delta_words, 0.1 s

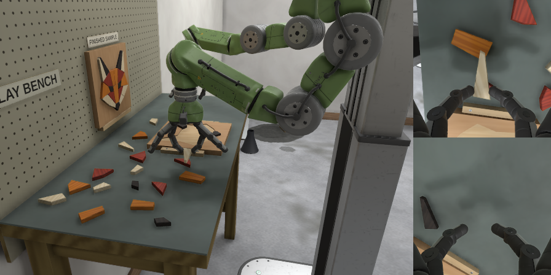R -55 383 1351, 0 100 0, 83 0 56, 126, tips 18 -103 128, 18 106 126, -18 21 146, -18 -29 147. L -54 383 795, 0 100 -1, -100 0 4, 126, tips 18 95 134, 18 -106 126, -18 -18 147, -18 18 147. Base. Camera 449, 0 39 92, 100 0 0

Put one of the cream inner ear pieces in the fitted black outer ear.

R right 0 tipaway 0i500499501m500500500r500500501 L left 4 away 72 cw 26i500500500m500506498r500494498 B500500500
